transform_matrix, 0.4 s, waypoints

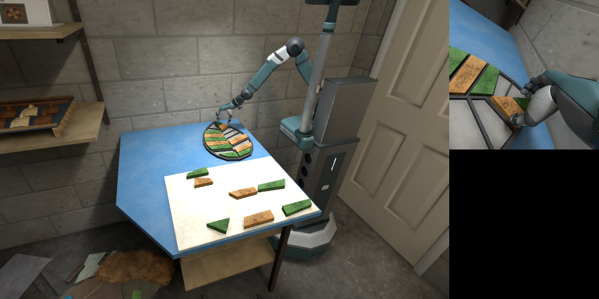R 355 478 67, 3 13 -99, 60 79 12, 51, tips 15 14 125, 21 80 126, 4 79 126. Base. Camera -916 915 711, 79 -28 -54, -32 -95 2
matrix: -0.799 0.601 0.026 0.355 0.599 0.791 0.125 0.478 0.055 0.116 -0.992 0.067; gripper: 0.051; thumb: 0.015 0.014 0.125; index: 0.021 0.080 0.126; middle: 0.004 0.079 0.126
base: 0.000 0.000 0.000

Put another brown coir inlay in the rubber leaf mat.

matrix: -0.757 0.654 0.000 0.398 0.654 0.757 0.003 0.415 0.002 0.003 -1.000 0.072; thumb: 0.015 0.013 0.125
